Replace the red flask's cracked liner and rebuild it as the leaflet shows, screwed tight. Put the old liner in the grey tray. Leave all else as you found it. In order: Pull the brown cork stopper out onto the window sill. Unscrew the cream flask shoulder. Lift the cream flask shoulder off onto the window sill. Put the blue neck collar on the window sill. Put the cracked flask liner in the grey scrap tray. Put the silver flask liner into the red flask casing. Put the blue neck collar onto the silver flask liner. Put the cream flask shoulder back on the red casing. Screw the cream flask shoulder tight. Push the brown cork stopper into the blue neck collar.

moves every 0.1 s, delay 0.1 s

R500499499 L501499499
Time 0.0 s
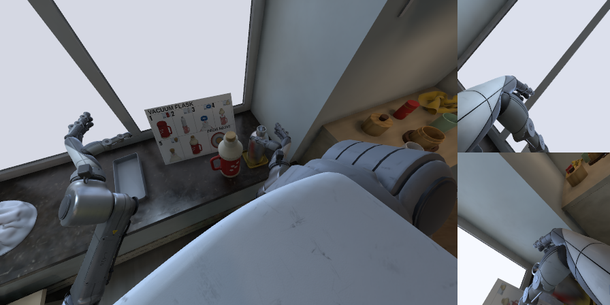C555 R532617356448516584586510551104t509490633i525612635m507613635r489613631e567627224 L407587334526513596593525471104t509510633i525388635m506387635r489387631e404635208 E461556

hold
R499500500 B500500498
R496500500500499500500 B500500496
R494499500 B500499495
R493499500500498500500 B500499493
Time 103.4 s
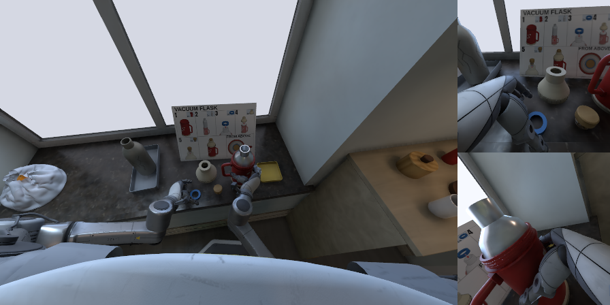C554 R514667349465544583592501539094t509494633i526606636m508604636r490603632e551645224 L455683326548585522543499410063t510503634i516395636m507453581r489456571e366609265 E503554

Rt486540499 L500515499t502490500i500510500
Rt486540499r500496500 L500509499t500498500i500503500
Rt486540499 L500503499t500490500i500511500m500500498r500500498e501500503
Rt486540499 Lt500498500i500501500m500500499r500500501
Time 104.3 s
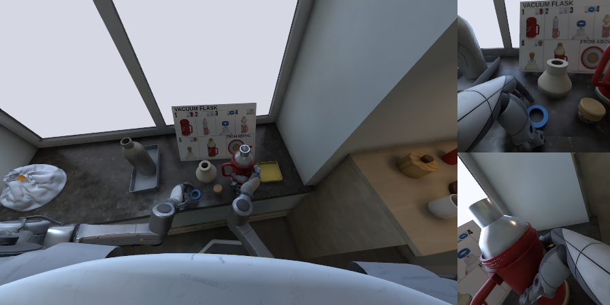C554 R514667349465544583592501539094t509494633i526606636m508604636r490602632e551645224 L455688326548585522543499410043t512490634i516409636m507453580r489457571e367611264 E503554

Rt486540499 Lt500498500i500504500
Rt486540499 Lt500498500i500504500
Rt486540499r501495500 Li500504500
Rt486540499 Lt500498500i500505500
Rt486540499 Lt500498500i500505500
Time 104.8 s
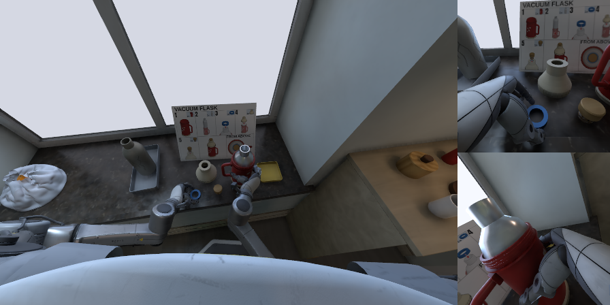C554 R514667349465544583592501539094t509494633i526606636m508604636r490602632e551645224 L455688326548585522543499410038t512487634i516414636m507453580r489457571e367611264 E503554

Rt486540499 Lt500498500i500506500
Rt486540499 Lt501498500i500506500
Rt486540499r500494501 Lt501497500i500506500
Rt486540499 Lt500501500i500502500
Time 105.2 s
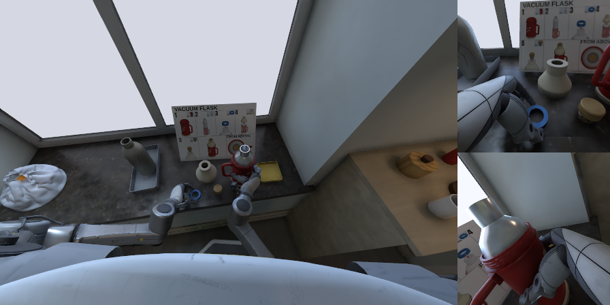C554 R514667349465544583592501539094t509494633i526606636m508604636r490602632e551645224 L455688326548585522543499410033t513485634i516420636m507453580r489457571e367611264 E503554

Rt486540499 Lt500496500i500505499m500500499r500500499
Rt486540499r500495501 Lt501491499i501509498m500500497r500500497
Rt486540499 Lt501487498i501511497m500500496
Rt486540499r500496500 Lt501488499r500500497
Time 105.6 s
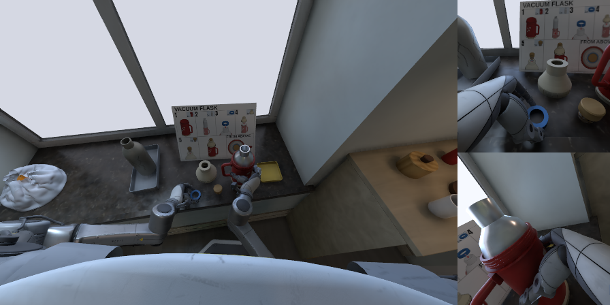C554 R514667349465544583592501539094t509494633i526606636m508604636r490603633e551645224 L455688326548585522543499410031t513485634i517423635m507453577r489456569e367611264 E503554

Rt486540499 Lt501487499i501512498m500500497r500500497
Rt486540499 Lt501487499m500500497r500500497
Rt486539499r501495501 Lt501487499m500500497r500500497
Rt486539499 Lt500488498m500500497r500499497
Rt486539499m499483499 Lt500488498i501513497m500500497r500499497
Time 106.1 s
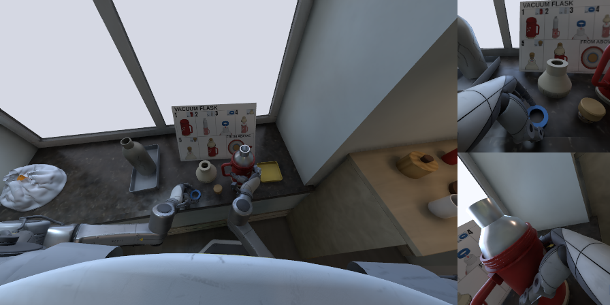C554 R514667349465544583592501539094t509494633i526606636m508604636r490603632e551645224 L455688326548585522543499410030t513484634i516422636m507453573r489456565e367611264 E503554

Rt486540499r500496500 L501490499t500488498m500500497r500499497
Rt486540499 L501478499t500488499m500500497
Rt486540499 L501468499t501488499m500499497r500499498e491487506
Rt486539499r500495501 L501463499t501488499i502512498e490484508
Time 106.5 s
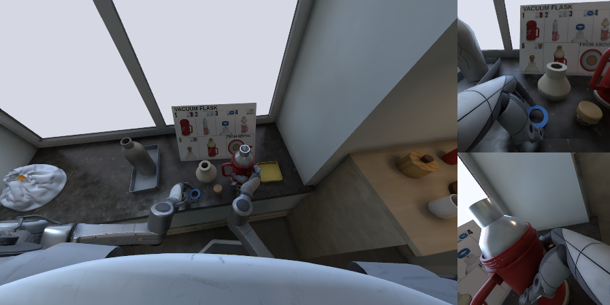C554 R514667349465544583592501539094t509494633i526606636m507604636r490603632e551645224 L455683326548585522543499410031t513485634i516423635m507453570r489455562e366609264 E503554

Rt486539499 L502461500t501487499r500498499e491484508
Rt486540499 L503459501t500487499e492485508
Rt486540499r501496500 L508458503500502500500t500487499e495487512
Rt486540499 L513458505500503500500t500487498e499489518
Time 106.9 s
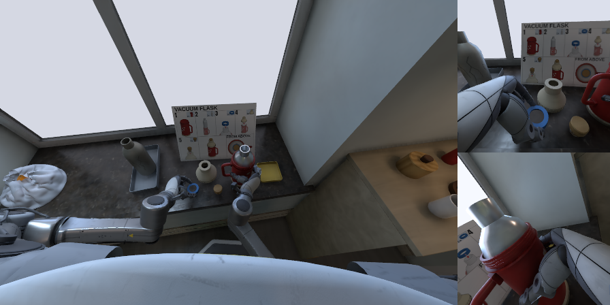C554 R514667349465544583592500539094t509494633i526606636m507604636r490603633e551645224 L455666326548585522543499410031t513485634i517423636m507452568r489453560e362603268 E503554

Rt486539499 L521459509500504500500t500487498
Rt486540499r500495501 L527461512500505500500t500487498
Rt486540499 L533464514500506500500t500488499e518500536
Rt486540499 L537466516500507501500t500488499e523500542
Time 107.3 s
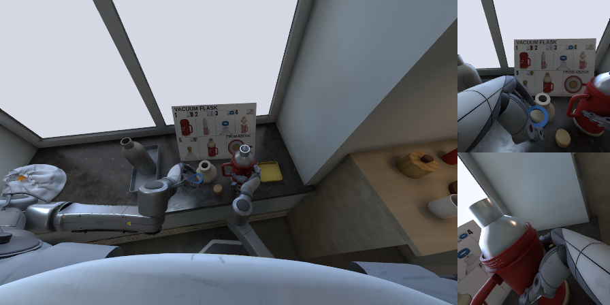C554 R514667349465544583592501539094t509494633i526606636m507604636r490603632e551645224 L464649330550585519538498408031t513484634i517423636m507452568r489453560e363600277 E503554

Rt486540499r500496500 L539467517500508501500t500488499e526499543
Rt486540499 L539467517500508500500t500487498e527496543
Rt486540499 L539467516500508500500t500487498e528492543
Rt486540499r500495500 L539467516500507500500t500487498e529488542
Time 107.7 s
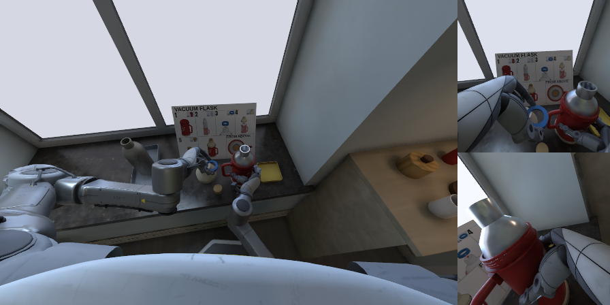C554 R514667349465544583592501539094t509494633i526606636m507604636r490603632e551645224 L480634337551585513527498404031t513485634i517423636m507452568r489453560e374599296 E503554

Rt486540499 L539467517500507500500t500488499e531485540
Rt486540499 L539467517500508500500t500488499e531483537
Rt486540499r501494501 L539467517501508500500t500488499e531481535
Rt486540499 L538468516500507500500t501487499e531479532
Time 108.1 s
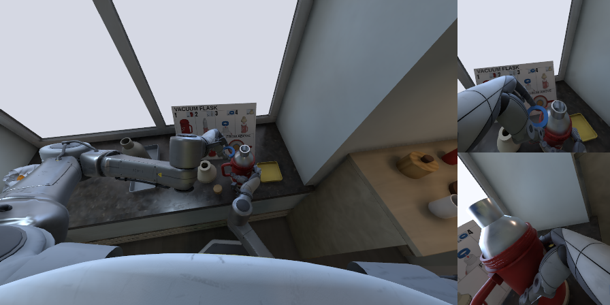C554 R514667349465544583592500539094t509494633i526606636m507604636r490602632e551645224 L497620345552585507516498401031t513485634i517423636m507452568r489453560e388593314 E503554

Rt486540499 L531484513500506499500t501487498e524488520
Rt486540499r500496500 L523504509501505499500t501487498
Rt486540499 L512516505t501487498
Rt486540499 L504519501t500488499
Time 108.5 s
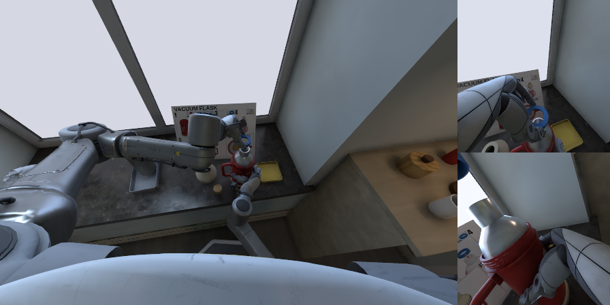C554 R513667349465544583592501539094t509494633i526606636m507604636r490602632e551645224 L511614351553585502507498400031t513484634i517423636m507452568r489453560e399588323 E503554

Rt486540499r500495501 L500514499500500500500t500488499
Rt486540499 L500507499t500488499
Rt486540499 Lt501487499
Rt486540499 Lt501487499
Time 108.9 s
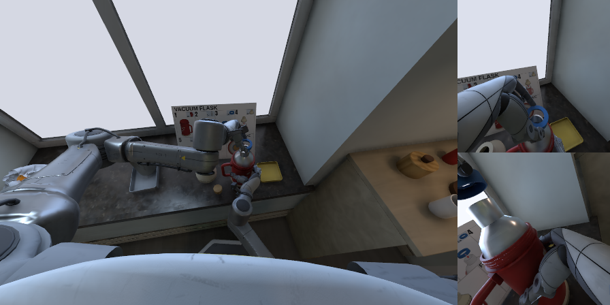C554 R514667349465544583592501539094t509494633i526606636m507604636r490603632e551645223 L512620351553585502506498400031t513485634i517423636m507452568r489453560e400592321 E503554

Rt486540499r501496500 L500500499t501487499
Rt486540499 Lt501487498
Rt486540499 Lt501487498
Rt486540499r500495501 Lt501487498
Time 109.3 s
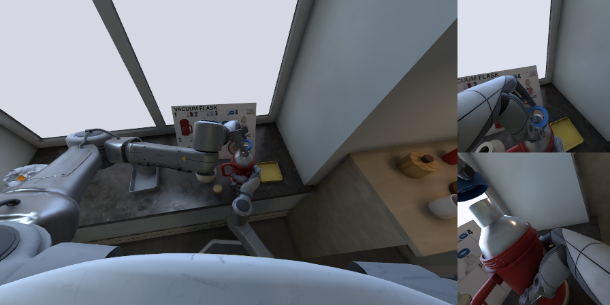C554 R514667349465544583592501539094t509494633i526606636m507604636r490603632e551645224 L512621351553585502506498400031t513484634i517423636m507452568r489453560e399592321 E503554

Rt486540499 L500500499t500488499
Rt486540499 L499504498t500488499
Rt486540499r500496500 L499508498t501488499
Rt486540499 L500509499t501487499
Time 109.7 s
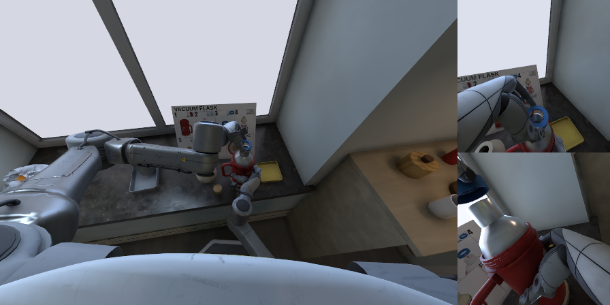C554 R513667349465544583592501539094t509494633i526606636m507604636r490603633e551645224 L511622351553585502506498400031t513485634i517423636m507452568r489453560e399593321 E503554

Rt486540499 L500508499t501487498e499502498
Rt486540499r500495500 L501507498t501487498
Rt486540499 L501507499t501487498
Rt486540499 L500507499t501488499
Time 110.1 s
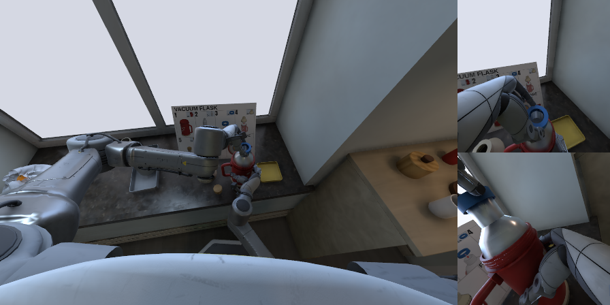C554 R514667349465544583592501539094t509494633i526606636m507604636r490602632e551645224 L512626351553585502506498400031t513484634i517423636m507452568r489453560e399595319 E503554

Rt486540499r500494501 L500506499t501488499
Rt486540499 Lt501488499
Rt486540499 Lt501487499
Rt486540499r501495500 Lt501487499
Rt485540499 Lt501487499
Rt485540499 Lt500493499i500507498
Rt485540499 L501500499500499500500t500499500i500501500
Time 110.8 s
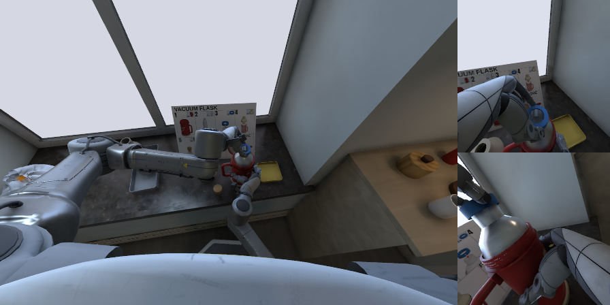C554 R514667349465544583592500539094t509494633i526606636m507604636r490602632e551645224 L511628351553585502506498400031t513484634i517423636m507452568r489453560e399596318 E503554

Rt485540499 Lt500501500i500499500
Rt485540499 L500499499500499500500
Rt485540499 L500499499500499500500t500501500
Rt485540499 L501499499500499500500t500501500i500499500
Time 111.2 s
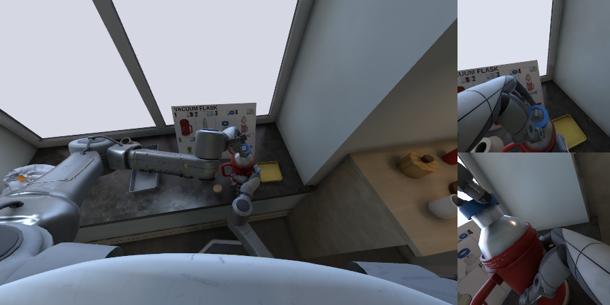C554 R514667349465544583592501539094t509494633i526606636m507604636r490602632e551645224 L511628351553585502508498400033t513486634i517421636m507452568r489453560e399597318 E503554

Rt485540499 L501499499500498500500t499504500i500496500
Rt485540499 L500498499t499507500i500489500m500501505r500502504
Rt485540499r500494501 L500494499t499509500i500486500m500501506r500501505
Rt485540499 L500484499t499509500i500487500m500500506r500501506
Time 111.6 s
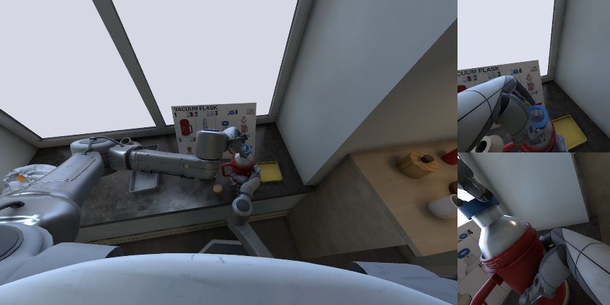C554 R514667349465544583592501539094t509494633i526606636m507604636r490602632e551645224 L511627351553585503509498400044t512492634i517411636m507453572r489455563e400597318 E503554

Rt485540499 L494483500501500503500t499510500i500489500m500500507r500501506e497485508
Rt485540499r500495501 L481499501501502508500t499509500i500491500m500500506r500501505e488483504
Rt485540499 L471517503500504512500t499505500r500502504e480486497
Rt485540499r500496500 L465527504500504513500t500501500m500500502e477489493
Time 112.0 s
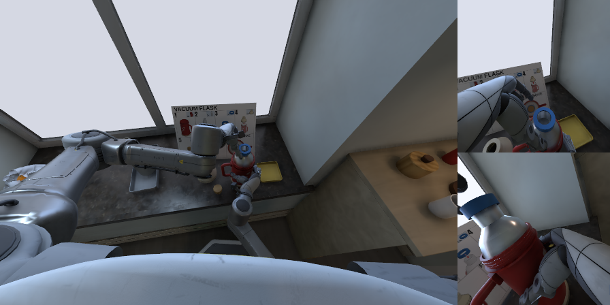C554 R513667349465544583592501539094t509494633i526606636m507604636r490602633e551645224 L504627352544590503506500400061t510503634i517398636m507453579r489456570e395591319 E503554

Rt485540499 L463530504500504514500t500498500e478490492
Rt485540499 L462531504500505515500e480491492
Rt485540499r500495501 L462532504500505515500e482491493
Rt485540499 L463532503500504515500t500499500e485493493
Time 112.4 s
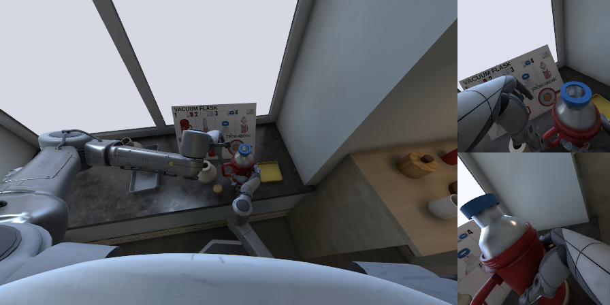C554 R514667349465544583592500539094t509494633i526606636m507604636r490603632e551645224 L486641354524597500499500400060t510501634i517398636m507453580r489457571e386587316 E503554

Rt485540499 L464531504501504514500e488494493
Rt485540499 L465530504501504514500
Rt485540499r501496500 L470528503500503512500
Rt485540499 L481524501500502508500
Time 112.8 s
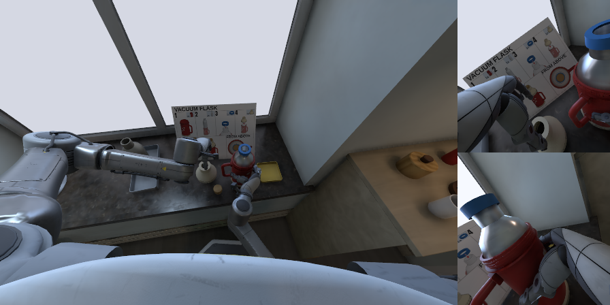C554 R514668349465544583592500539094t509494633i526606636m507604636r489603633e551645224 L471654356506600500494500400059t510500634i517398636m507453580r489457571e382586313 E503554

Rt485540499 L491518500500501504500
Rt485540499r500495501 L497510499
Rt485540499 L499504499
Rt485540499
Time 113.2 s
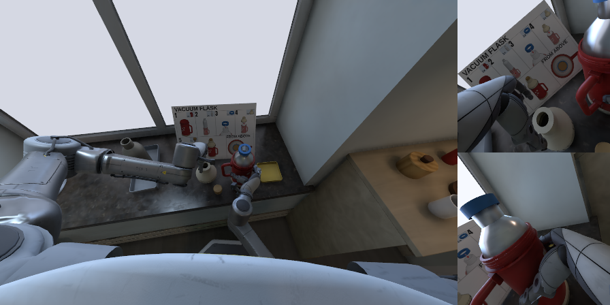C554 R514668349465544583592501539094t509494634i526606636m507604636r490603633e551645224 L467661356500600500493500400059t510500634i517398636m507453580r489457571e381588311 E503554

Rt485540499r500496500 L501499500
Rt485540499
Rt485540499
Rt485540499r500495501 L501501499t500499500i500501500
Rt485540499 L501507500t501497500i500503500e503502502
Rt485540499 L501513500
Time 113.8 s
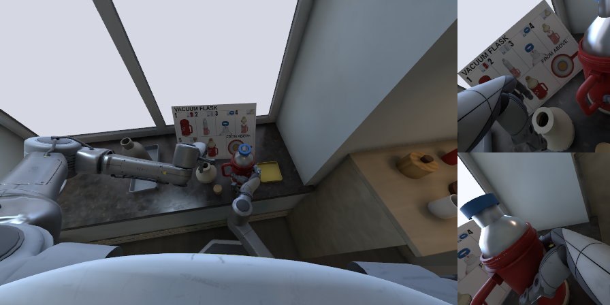C554 R514668349465544583592501539094t509494634i526606636m507604636r490603632e551645224 L467662356500600500493500400059t510500634i517398636m507453580r489457571e381588311 E503554

Rt485540499r501496500 L501516500t501497500i500503500
Rt485540499 L501516499t500499500i499500500
Rt485540499 L501514499t500495500i500505500m500500499r500500499
Rt485540499 L501510499t500500499i500500499m500500501r500500501
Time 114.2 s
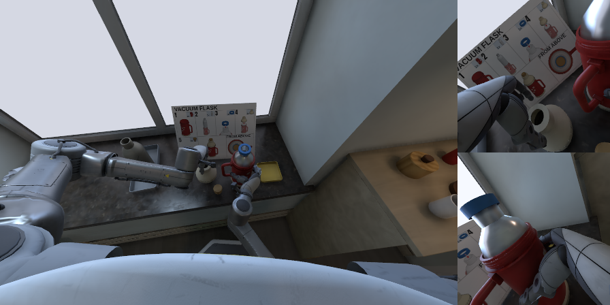C554 R514667349465544583592501539094t509494633i526606636m507604636r490603632e551645223 L467668356500600500493500400053t511497634i516401636m507453580r489457571e383591310 E503554

Rt485540499r500495501 L500504499t500499500i501500500m500501500
Rt485540499 Lt500501500i500498500m500500501r500500501
Rt485540499
Rt485540499r500496500
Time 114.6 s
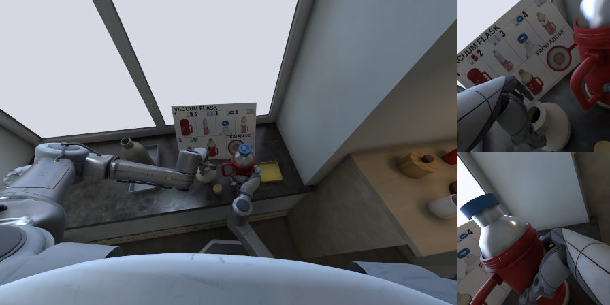C554 R514667349465544583592501539094t509494633i526606636m507604636r490603633e551645224 L467671356500600500493500400052t511495634i517402636m507453580r489457572e383593310 E503554

Rt485540499 Lt500498500i499501500
Rt485540499i500488502 Lt501496500i500503500
Rt485540499r500495501
Rt485540499 Lt500496500i500503500
Rt485540499 Lt501496500i500503500
Rt485540499r500496500 Li500503500
Rt485540499 Lt500497500i500503500
Rt485540499 Lt501497500i500503500
Rt485540499r501495500 Li500504500
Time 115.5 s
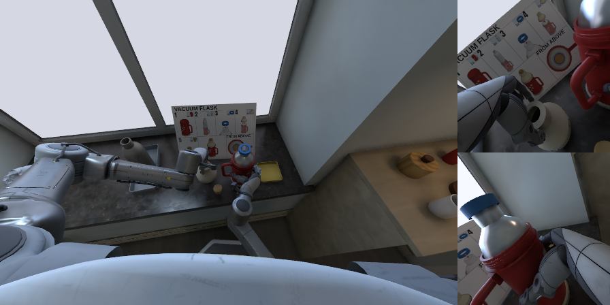C554 R514667349465544583592501539094t509494633i526606636m507604636r490603632e551645224 L467671356500600500493500400043t512489634i516408636m507453581r489457572e383593310 E503554

Rt484540499 Lt500497500i500504500
Rt484540499 Li500504500
Rt485540499r500495501 Lt500498500i500504500
Rt485540499 Lt500502500i500505500
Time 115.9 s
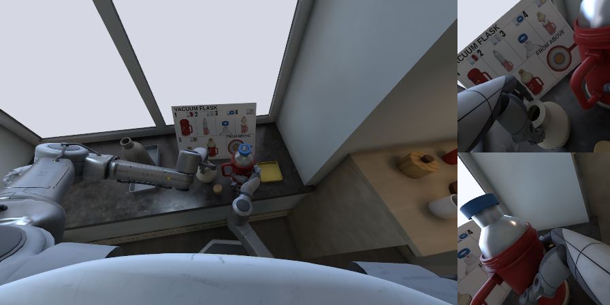C554 R514667349465544583592501539094t509494633i526606636m507604636r490603632e551645224 L467671356500600500493500400037t513486634i516413636m507453581r489457572e383593310 E503554

Rt485540499 Lt500495499i501507499m500500499r500500499
Rt484540499 Lt501485498i502515498m500500496r500500497
Rt484540499r500496500 Lt502473496i502523496
Rt484540499 L501499499t502474496i502523496m500500496r500500497
Rt484540499 Lt502473495i502526494m500500497r500500497
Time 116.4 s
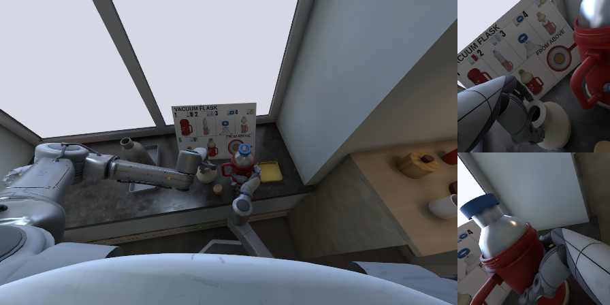C554 R514667349465544583592501539094t509494633i526606636m507604636r490603632e551645223 L467671356500600500493500400035t513485634i517416635m507453577r489457569e383593310 E503554

Rt484540499r500495501 Lt502473495m500500497r500500497
Rt484540499 Lt502473495m500500497r500500497
Rt484540499 Lt502473495m500500497r500500497
Rt484540499 L501495499t502473495m500500497r500499497
